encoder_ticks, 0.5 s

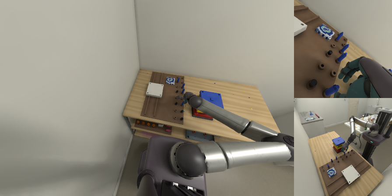R joints 72 83 76 125 44 -57 -104, 508 -54 95, 10 -1 -99, 99 -7 10, 29, tips 15 25 125, 24 69 125, 6 69 125, -10 40 66, -22 39 60. Torso joints 727. Base. Camera 10 167 800, 54 12 -83, 21 -98 0
2863,2998,2912,3473,2551,1404,861,29,15,25,125,24,69,125,6,69,125,-10,40,66,-22,39,60,727,0,0,2048

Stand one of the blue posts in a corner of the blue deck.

2855,3052,2860,3457,2470,1408,879,8,15,36,125,24,58,125,6,58,125,-10,40,66,-21,39,60,726,0,0,2048
